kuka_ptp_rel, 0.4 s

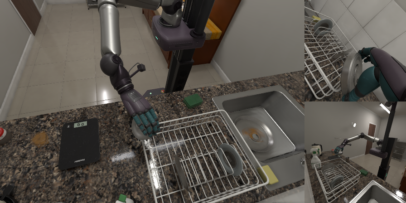R joints -16 76 68 74 -13 30 -77, 342 592 200, -8 38 -92, -46 81 37, 96, tips 14 -14 121, 22 110 121, 4 110 122, -13 107 121, -28 104 102. Torso joints 865. Camera 405 824 679, -19 -55 -82, -97 25 6

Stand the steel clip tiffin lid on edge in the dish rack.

PTP_REL {A1 -8.92, A2 -0.06, A3 -1.27, A4 -2.97, A5 5.94, A6 -1.18, A7 12.00}
GRIP(94.0)
SET_thumb({thumb_x 1.3, thumb_y 0.6, thumb_z -0.3})
SET_index({index_x -0.5, index_y 1.3, index_z -0.2})
